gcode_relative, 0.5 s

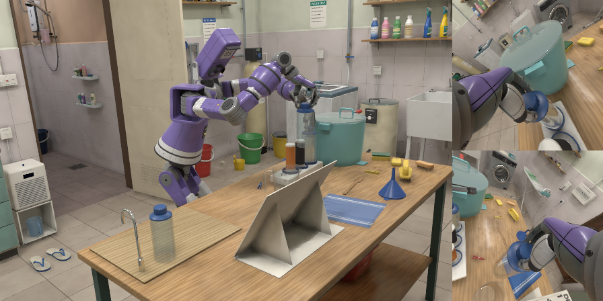R 585 -204 420, 0 -1 -100, 94 34 0, 37, tips 15 21 124, 24 72 125, 6 73 125, -10 42 56. L 571 153 229, 0 0 -100, -32 -95 0, 42, tips 15 -16 124, 24 -71 125, 7 -73 125, -10 -41 66. Base. Camera 756 -1975 742, -28 92 -28, 96 28 -5

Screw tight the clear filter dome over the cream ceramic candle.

T1 G91 G1 X0.0 Y0.0 Z0.0 A0.0 B0.0 C0.0 S22.1
T2 G91 G1 X0.4 Y0.2 Z-0.2 A0.1 B0.0 C-29.3 S23.1
T2 M100 (thumb) 0.1 -13.9 -1.2
T2 M100 (index) -1.3 6.1 -1.1
T2 M100 (middle) -0.7 7.8 -1.3
T2 M100 (ring) 0.0 -0.1 -5.3
